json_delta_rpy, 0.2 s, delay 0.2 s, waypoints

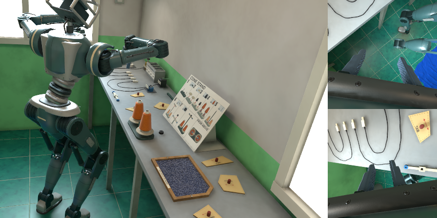R 456 -96 198, 34 28 -90, -47 -78 -42, 32. L 367 232 242, -2 -34 -94, -100 0 2, 72. Base. Camera -1265 -1261 861, 82 40 -42, 49 -86 13

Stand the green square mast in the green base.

{"right": {"position": {"x": 21.1, "y": -57.1, "z": -10.0}, "rotation": {"roll": 7.0, "pitch": 5.5, "yaw": -15.2}}, "left": {"position": {"x": 0.6, "y": 0.4, "z": -0.1}, "rotation": {"roll": 0.3, "pitch": 0.0, "yaw": 0.4}}, "base": {"forward": -0.3, "left": -0.3, "turn_left": 0.0}}
